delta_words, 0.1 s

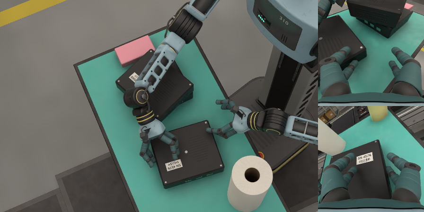R -95 1658 511, 36 56 -75, -92 36 -17, 70, tips 19 -43 131, 19 43 131, -19 44 131, -19 -43 131. L 87 1672 649, -80 53 29, 34 0 94, 90, tips 19 53 131, 19 -53 131, -19 -40 132, -19 53 131. Camera 1723, -6 92 39, 100 7 0

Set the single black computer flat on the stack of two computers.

R right 17 down 1 ccw 5 tipright 1 open 1t500499499i500500500m500480499r500500500 L right 2 away 19 cw 4 close 1t500500500i500500500m500477497r500500500
